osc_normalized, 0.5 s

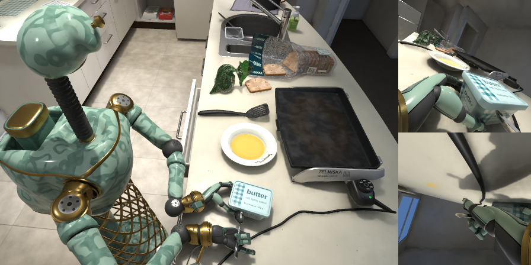R 526 -189 92, 75 -29 60, 65 48 -59, 0, tips 54 80 66, 19 40 48, 4 38 45. L 486 -37 20, 93 -17 -31, -19 -98 -3, 70, tips 14 5 105, 18 -80 106, 4 -76 106. Camera 404 -418 751, -6 67 -74, 100 10 0

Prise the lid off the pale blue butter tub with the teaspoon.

[0.006, -0.006, 0.063, 0.222, -0.010, -0.002, 1.00, 0.000, 0.000, 0.000, 0.000, 0.000, 0.000, 0.000, 0.000, 0.000, -0.005, 0.005, -0.008, 0.057, 0.029, -0.010, -0.32, -0.006, -0.002, -0.003, 0.006, -0.004, -0.002, -0.004, -0.004, 0.007]
